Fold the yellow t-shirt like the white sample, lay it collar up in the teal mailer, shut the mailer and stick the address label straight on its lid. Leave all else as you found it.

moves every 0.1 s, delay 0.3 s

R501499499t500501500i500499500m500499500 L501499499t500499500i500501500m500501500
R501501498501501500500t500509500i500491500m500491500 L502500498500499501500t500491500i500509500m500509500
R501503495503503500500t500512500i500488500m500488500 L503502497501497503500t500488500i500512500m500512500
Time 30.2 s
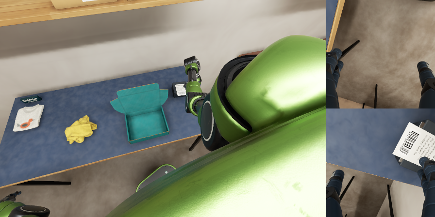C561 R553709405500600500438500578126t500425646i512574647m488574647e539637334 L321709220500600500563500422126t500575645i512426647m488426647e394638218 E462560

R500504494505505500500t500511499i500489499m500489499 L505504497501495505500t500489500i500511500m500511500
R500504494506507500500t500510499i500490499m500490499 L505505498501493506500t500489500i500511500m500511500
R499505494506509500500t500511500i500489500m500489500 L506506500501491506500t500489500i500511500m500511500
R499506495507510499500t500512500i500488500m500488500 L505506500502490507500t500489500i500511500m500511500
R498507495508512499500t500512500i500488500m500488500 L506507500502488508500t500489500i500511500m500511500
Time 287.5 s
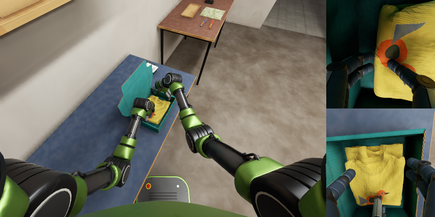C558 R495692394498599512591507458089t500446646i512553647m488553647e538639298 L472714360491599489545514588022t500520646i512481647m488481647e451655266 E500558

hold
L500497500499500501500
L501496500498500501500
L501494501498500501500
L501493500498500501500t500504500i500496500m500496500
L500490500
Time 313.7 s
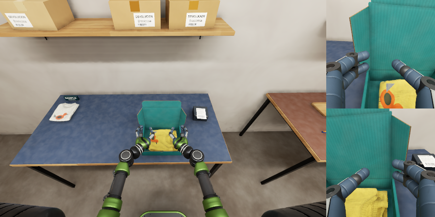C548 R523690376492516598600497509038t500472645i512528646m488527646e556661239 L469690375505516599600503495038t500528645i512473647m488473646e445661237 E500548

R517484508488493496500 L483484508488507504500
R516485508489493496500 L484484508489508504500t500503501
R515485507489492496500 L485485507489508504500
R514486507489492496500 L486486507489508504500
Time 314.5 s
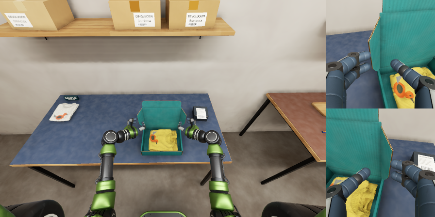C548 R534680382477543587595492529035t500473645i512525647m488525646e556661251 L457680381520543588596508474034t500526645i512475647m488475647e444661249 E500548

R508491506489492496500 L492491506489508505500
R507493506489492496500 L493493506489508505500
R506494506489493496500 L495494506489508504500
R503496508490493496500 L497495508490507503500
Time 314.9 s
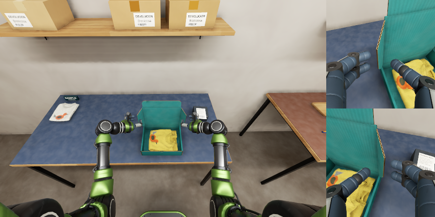C548 R537677385472555578592491539035t500473645i512525647m488525646e558659261 L454677383525555579593508465034t500526645i512475647m488475647e441659260 E500548

R501498511491494496500 L498498511491506503500
R497504515494496498500 L502505515494504502500
R494510518497498499500 L506511518
R491516516 L509516516
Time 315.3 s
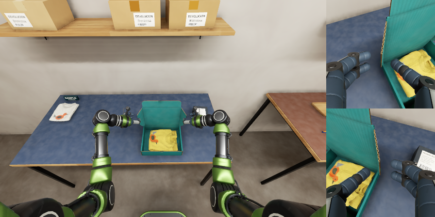C548 R539676387469566568588493548035t500473645i512525647m488525646e560656272 L452676385529566569589507455034t500526645i512475647m488475647e438656271 E500548

R491517511 L510516511
R491516506 L510515506
R492512503 L508512503
L505507501
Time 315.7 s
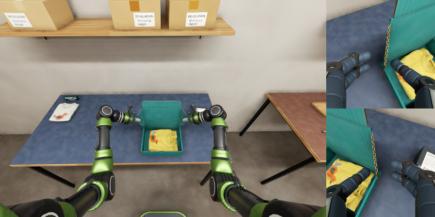C548 R537680393468570564586493551035t500473645i512525647m488525646e560653280 L454680391530569565588506452034t500526645i512475647m488475647e438653278 E500548

hold
hold
hold
hold
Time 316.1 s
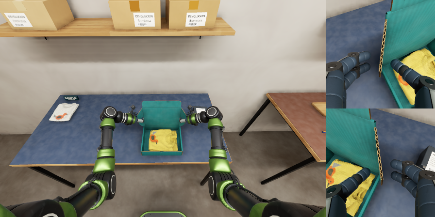C548 R534684394468569564586493550035t500473645i512525647m488525646e559653281 L456684393530569565588507453034t500526645i512475647m488475647e438652280 E500548

hold
L500499498
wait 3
Rt500504500i500496500m500497500 Lt500496500i500504500m500504500
Rt500505500i500495500m500496500 Lt500495500i500505500m500505500
Rt500505500i500495500m500496500 Lt500495500i500505500m500505500
Rt500505500i500495500m500496500 Lt500495500i500505500m500505500
Rt500505500i500495500m500496500 Lt500495500i500505500m500505500
Rt500505500i500495500m500496500 Lt500495500i500505500m500505500
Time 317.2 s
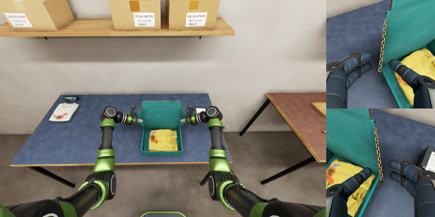C548 R534684394468569564586493550028t500477645i512522647m488522646e559653281 L456684393530569565588507453027t500523645i512478647m488478647e438652280 E500548

Rt500505500i500495500m500496500 Lt500495500i500505500m500505500
Rt500505500i500495500m500496500 Lt500495500i500505500m500505500
Rt500505500i500495500m500496500 Lt500495500i500505500m500505500
Rt500505500i500495500m500496500 Lt500495500i500505500m500505500
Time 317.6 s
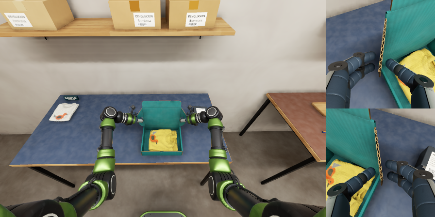C548 R534684394468569564586493550017t500483645i512516647m488518646e559653281 L456684393530569565588507453016t500517645i512484647m488484647e438652280 E500548

Rt500505500i500495500m500496500 Lt500495500i500505500m500505500
Rt500505500i500495500m500496500 Lt500495500i500506500m500505500
Rt500505500i500494500m500496500 Lt500495500i500506500m500505500
Rt500500499i500499499m500496500 Lt500497499i500502499m500502499
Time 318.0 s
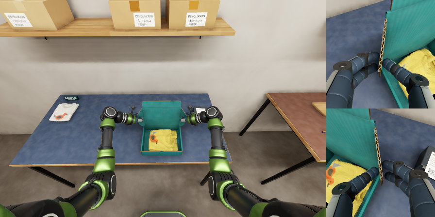C548 R534684394468569564586493550004t500490645i512510647m488513646e559653281 L456684393530569565588507453002t500510646i512490647m488490647e438652280 E500548

Rt500499500m500495500 Lt500495496i500504497m500505497
Rt500504498i500495498m500499499 Lt500493495i500505496m500506496
Rt500508497i500493498m500498498 Lt500493496i500505497
Rt500510496i500492498m500497498 Lt500492497i500506498m500506498
Rm500496498
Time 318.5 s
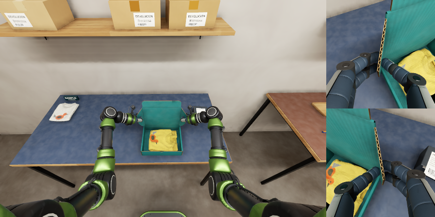C548 R534684394468569564586493550001t500491646i512509647m488509647e559653281 L456684393530569565588507453000t500509646i512492647m488492647e438652280 E500548

Rm500495498
Rt500508497i500492497
hold
hold
R499500498500501501500 L500499498500499500500
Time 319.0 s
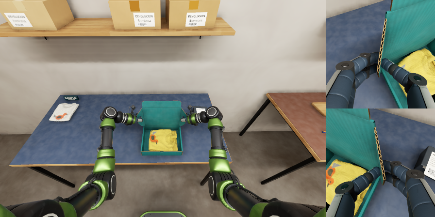C548 R534684394468569564586493550000t500493645i512508647m488509646e559653281 L456684393530569565588507453000t500508645i512492647m488492647e438652279 E500548

R498499498499502501500 L501499498499497499500
R497499497499504502500 L502499497499495498500
R496499497498506503500 L504499497498494497500
R496500497498508504500 L504499497498493496500
R495499496498509504500 L505499496498492495500
R495499496498509505500 L505499496499491495500
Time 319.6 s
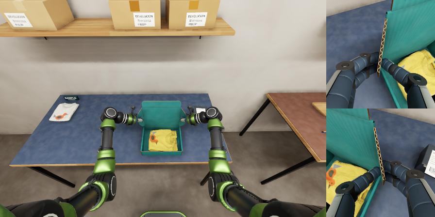C548 R534684394469570565588495548000t500493645i512508647m488510646e559653281 L457684393529570566590505456000t500508645i512492647m488492647e439653279 E500548

R494499496498509505500 L506499496499491495500
R495500497499509505500 L506499497499491495500
R495500497500509505500 L506499497499491495500
R495500497500509505500 L505499497499491495500
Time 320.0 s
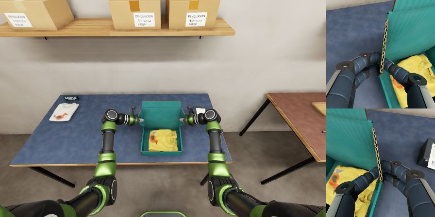C548 R532684393472570566593501538000t500493645i512508647m488510646e558654277 L458684392526570567594499465000t500508645i512492647m488492647e440654276 E500548

R494500497500508505500 L505500497500491495500
R494500496500508505500 L506500496501491495500
R494501496501508505500 L506500496502492495500
R494502494503508505500 L506501494503493495500
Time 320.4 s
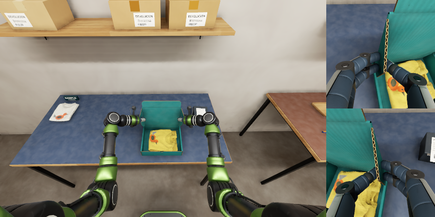C548 R530684393476569568596508526000t500493645i512508647m488510646e557656273 L460684391522569569597492478000t500508645i512492647m488492647e441656271 E500548

R495502492505507504500 L505502492505494496500
R496504490507506503500 L504503490507494497500
R497505488508505501500 L503504488508495499500
R497506486509503501500 L503506486509497499500
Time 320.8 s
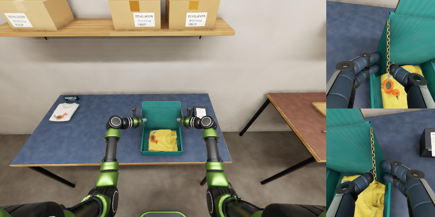C548 R529685392478566572598513517000t500493646i512508647m488509646e556657269 L462685390519566572598487486000t500508645i512492647m488492647e442657267 E500548

R498507485510501500500 L502507485510499500500
R499508485511500500500 L501508484511500500500
R499509485512499500500 L501508485512500500500
R499509485512499500500 L501509485512500500500
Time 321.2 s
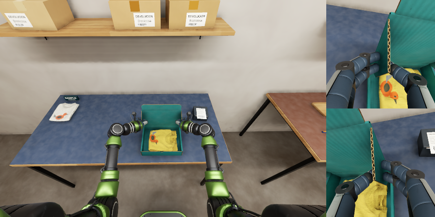C548 R528686388481559579598514513000t500493646i512508647m488509646e556659261 L462686387516559580599487490000t500508645i512492647m488492647e444659259 E500548

R500510485512500500500 L501510484512500500500
R500511485511500500500 L501511485512501500500
R500511486511500500500 L500511485511501500500
R500510488510499499500 L500509488509500500500
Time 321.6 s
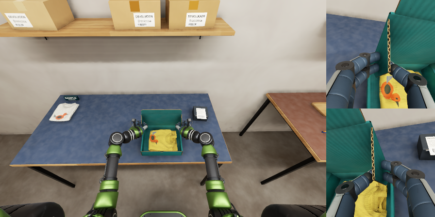C548 R528689383481547586598512515000t500493646i512508647m488509646e556661252 L463689382515547587599488489000t500508645i512492647m488492647e444661250 E500548

R500507491508500499500 L500507491507500500500
R500505494 L501505494
hold
L501501498501500500500
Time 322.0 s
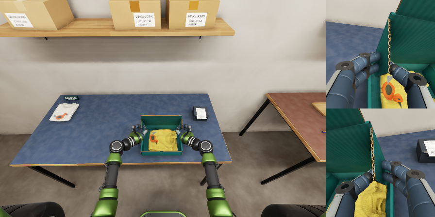C548 R528692379482534592598510516000t500493646i512508647m488509646e556661245 L463692378515535592599490488000t500508645i512492647m488492647e445661243 E500548

hold
hold
R499502497502499500500 L501502497502501500500
R499504495504499500500 L501505495504501500500
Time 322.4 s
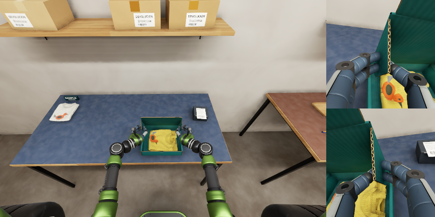C548 R528692378482533593598509516000t500493646i512508647m488509646e556661244 L463692377515533593599490488000t500508645i512492647m488492647e445661243 E500548

R499508492507499500500 L501508492507501500500
R499511490510500500500 L501511489510501501500
R500513488512499500500 L500513487512501501500
R500515488512499499500 L500515487512501501500
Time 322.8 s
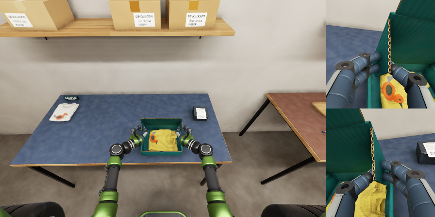C548 R528693377481529594598509517000t500493646i512508647m488509646e556661243 L463693376515529594599491487000t500508645i512492647m488492647e445661241 E500548

R500515488512498499500 L500516488513501501500
R500516489513499499500 L500516488513501501500
R500516490513499499500 L500516489513501501500
R500515491512499499500 L500515490512501501500
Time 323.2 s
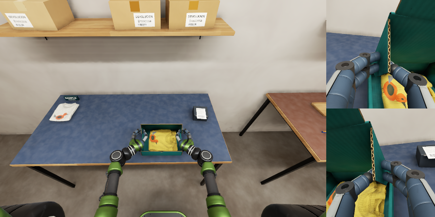C548 R529697374481517597598506518000t500493646i512508647m488509646e556661242 L463697373516517597599494485000t500508645i512492647m488492647e445661240 E500548

R500514492512498499500 L500515491511502501500
R500514492511498499500 L500515492511502501500
R499514493511499499500 L500514493511501501500t500493497i500507497m500507497
R499512494509500499500 L500512494510501501500
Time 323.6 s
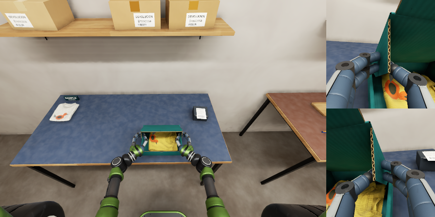C548 R529702370480503598598503520000t500493646i512508647m488509646e556661243 L462702369516503599599497484000t500508645i512492647m488492647e445661241 E500548

R499508496507500499500 L500509495507500500500
R500505497505500500500 L500506496505500500500
R500502498
hold
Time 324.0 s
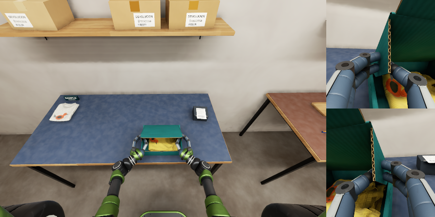C548 R529707368479491597598500521000t500493646i512508647m488509646e556661247 L462707367518491598598501482000t500508645i512492646m488492646e445661245 E500548

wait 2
Rt500504498i500496498m500498499
Rt500499500i500499500m500499500
Rt500498500i500501500m500501500
Rt500497500i500503500m500503500
Rt500497500i500504500m500504500
Rt500492500i500508499m500508500
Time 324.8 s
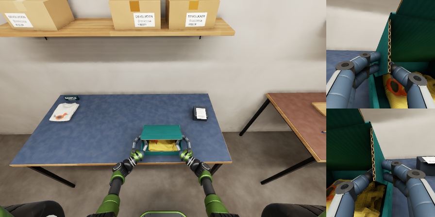C548 R529708367479488597598500521001t500491646i512509648m488510646e556661249 L462708366517487598599501483000t500508645i512492646m488492646e444661247 E500548

Rt500487500i500513499m500513500
Ri500510499m500509500
Ri500505500m500503500
hold
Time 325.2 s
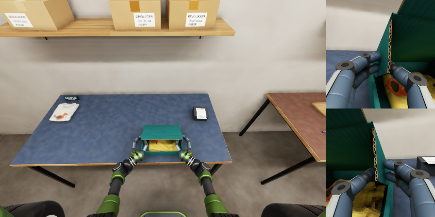C548 R529708368479488597598499521013t500485646i512515647m488516646e556661249 L462708366517487598598501483000t500508645i512493646m488492646e444661247 E500548

R500500496m500499500
R500500490
R501500483
R502500478
R502500473
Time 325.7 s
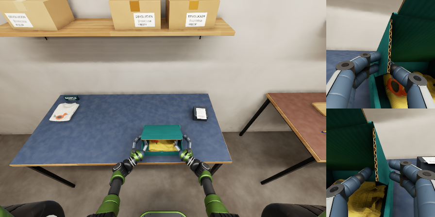C548 R529708367479488597598499521028t500477646i512522647m488522646e556661249 L462708366517488598598501483000t500508645i512493646m488492646e444661247 E500548

R502501468
R506496467501499498500t500492500i500508500m500508501
R513487470502498495500t500484500i500516500m500517501
R518476475503497492500t500477500i500523500m500524500
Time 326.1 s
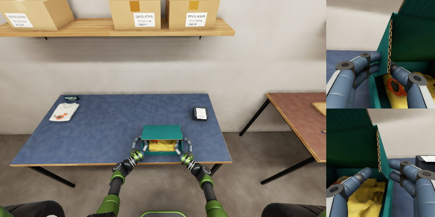C548 R529708361479488597598499521028t500476646i512522647m488522646e556661242 L462708366517488598598501483000t500508645i512493646m488492646e444661247 E500548

R520468479503496488500t500479500i500521500m500522500
R518463483503495485500t500487499m500514499
R514461486502494483500
R509462491502493482500
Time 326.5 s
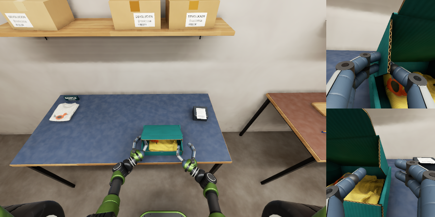C548 R533705350476487596597494523058t500462646i512536647m488537647e554661231 L462708366517487598598501483000t500508645i512493646m488492646e444661248 E500548

R503462495501493482500t500499500
R498463498501492482500
R493463500502492482500
R489463501502491482500
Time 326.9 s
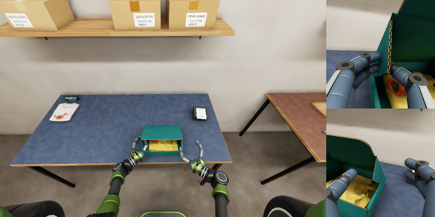C548 R538691345467490594592474530084t500449645i512550647m488550647e549659222 L462708366517487598598501483000t500508645i512493646m488492646e444661248 E500548

R484464502503491482500 Li500505498
R482465503503491482500
R479467503503490482500
R477472503501490482500
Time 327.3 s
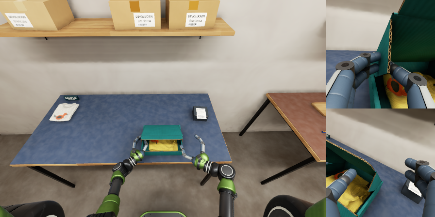C548 R536679345456497590581454538085t500448645i512550647m488551646e548658221 L462708366517487598598501483000t500508645i512493646m488492646e444661248 E500548

R476477504500491482500
R474484506499492482500
R472489509499492482500
R468492513498492481500
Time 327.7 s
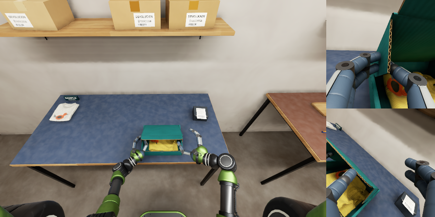C548 R529667346446505584563437545085t500448645i512550647m488551646e551659223 L462708366517487598598501483000t500508645i512493646m488492646e444661248 E500548

R464493518498492481500
R461494521498493481500
R460495523498495481500
R463496521498498481500
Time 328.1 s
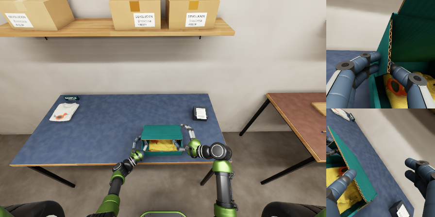C548 R519663349441519578543425551085t500448645i512550647m488551646e555661231 L462708366517488598598501483000t500508645i512493646m488492646e444661248 E500548

R469497518498501481500
R476498513497504481500
R482500509497506481500
R486502506497507482500
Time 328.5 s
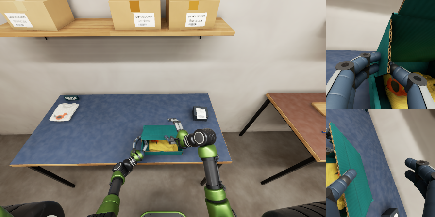C548 R505662357443535574521419554085t500448645i512550647m488551646e555661247 L462708366517488598598501483000t500508645i512493646m488492646e444661247 E500548

R489504504498508482500
R491505503498509484500
R493505502498509485500
R496505501498508487500
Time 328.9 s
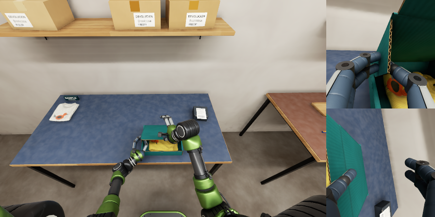C548 R497662361457549576505417556085t500448645i512550647m488551646e550660257 L463708366517488598598501483000t500508645i512493646m488492646e444661247 E500548

R497505500499507489500
R498505500499506491500
R498504499499505493500
R499502499499504495500
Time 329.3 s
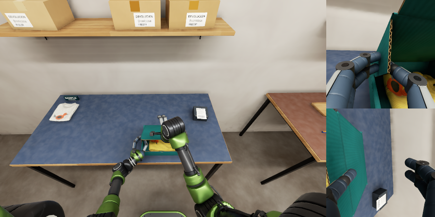C548 R495665362475557578495419558085t500448645i512550647m488551646e545659262 L463708366517488598598501483000t500508645i512493646m488492646e444661247 E500548

R500501499500502497500
hold
hold
hold
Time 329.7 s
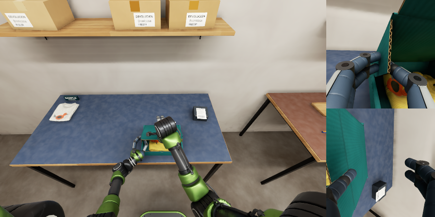C548 R495667362486560579491420559085t500448645i512550647m488551646e542658264 L463708366517488598598501483000t500508645i512493646m488492646e444661247 E500548

hold
hold
R501500499
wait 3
R502502497
R503504495
R503506494
R502506493
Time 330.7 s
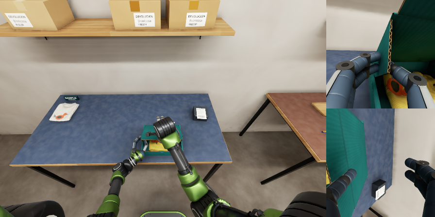C548 R495667362487560579491420559085t500448645i512550647m488551646e542658264 L463708366517488598598501483000t500508645i512493646m488492646e444661247 E500548

R501507493499500500500
R501507492
R500508492498500500500
R500509491498500500500t500502500i500498500m500497500
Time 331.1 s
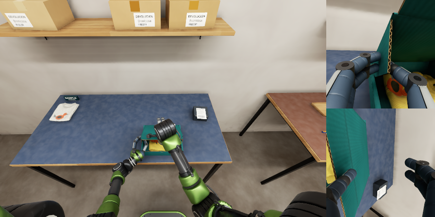C548 R496669361488560579491420559085t500448645i512550647m488551646e543658262 L463708366517488598598501483000t500508645i512493646m488492646e444661247 E500548

R500511492497500500500t500503500
R501512492497500499500t500506500i500495500m500494500
R501512494497500499500t500507500i500493500m500493500
R501513495497500500500m500494500
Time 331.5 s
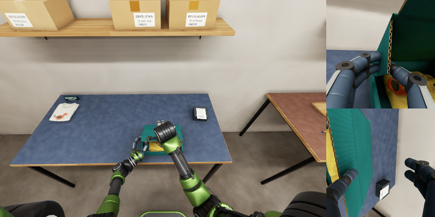C548 R496672358488562578491421561081t500451646i512549647m488549646e544659260 L463708366517488598598501483000t500508645i512493646m488492646e444661247 E500548

R501513496497500500500t500506499i500492499m500492500
R501513497t500499500i500497500m500497500 Lt500492496i500504499
R501513497498500499500t500496500i500499500m500499500
R501513498497500499500t500497501i500498500m500499500
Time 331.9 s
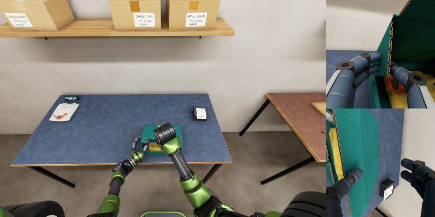C548 R496676356488565575490424565065t500461645i512543647m488542646e545659259 L463708366517488598598501483000t500509645i512493646m488492646e444661247 E500548

R501513499497500500500i500498500
R501512500497500500500t500497501
R501510501498500500500m500499500
R500508501498500500500t500495500
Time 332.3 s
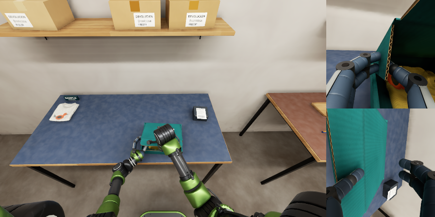C548 R496681355489568572489427567059t500463645i512539647m488539646e545659259 L463708366517487598598501483000t500508645i512493646m488492647e444661247 E500548

R500506501t500495500
Rt500494500
hold
Rt500495501
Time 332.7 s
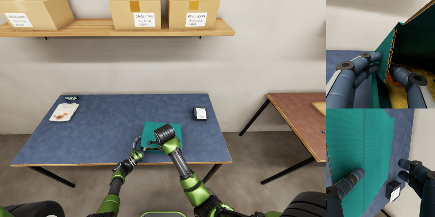C548 R496684356488571570489429570059t500463645i512538647m488539646e545659260 L463708366517487598598501483000t500508645i512493646m488491647e444661247 E500548

hold
hold
R500500500 L501500499499501500500t500492497i500503499m500509496
R500499499 L501501499
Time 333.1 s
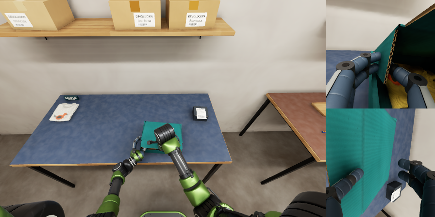C548 R496684356488571570489429570061t500461645i512538647m488539646e545659260 L463708366517487598598501483000t500508645i512493646m488491647e444661247 E500548

R500498499 L500503498498501501500
R500497499t500497500 L500504498497500501500
R500496498 L500504497496500501500
R500495498 L500504497496500501500
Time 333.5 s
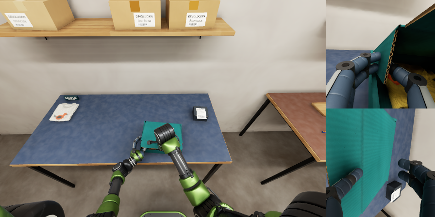C548 R496684356488571570489429570062t500460646i512538647m488539646e545659260 L463708366518488598598501482000t500508645i512493646m488491647e444661248 E500548

R500495498t500499500 L500504497497501501500
R500495498 L500505498497501501500
R500496498 L500505498497501501500
R500496498t500500499 L500505498497501501500
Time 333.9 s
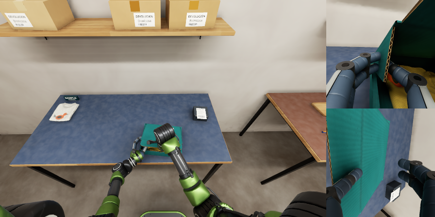C548 R495683356488571570489429570062t500459646i512538647m488539646e544659260 L462710365518493598598502482000t500508645i512493647m488491647e445661246 E500548

R500496498 L500504498497501501500
Rt500501499 L501503498497500500500t500493497i500505498
Rt500502500 L501503498498500500500
hold
